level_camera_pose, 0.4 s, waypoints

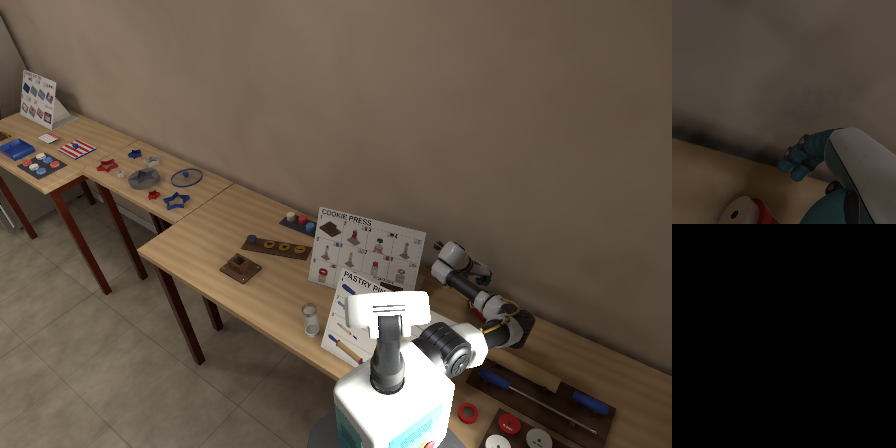R 414 1284 1152, 8 99 -15, 88 0 48, 75, tips 15 1 124, 24 92 125, 6 92 125, -10 40 66, -21 39 60. Base. Camera 1380, -4 64 77, 100 6 0
R604821538508599485588500548075t500500500i500500500m500500500r500500500l500500500 B500500500

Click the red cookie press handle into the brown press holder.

R605837535509598483589500545075i500501500
